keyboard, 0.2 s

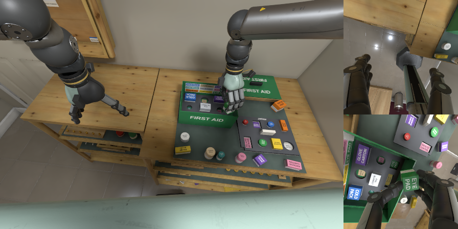R 240 523 412, 8 98 -21, 33 -22 -92, 29, tips 0 -3 142, 23 43 148, 0 44 148, -23 38 147. L -226 407 272, 0 100 0, 100 0 5, 126, tips 0 76 145, 23 -74 147, 0 -74 147, -23 -74 147. Base. Camera 1548, 0 83 55, 100 0 0

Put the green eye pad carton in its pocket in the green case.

R> d5 f1 w18 e14 x15
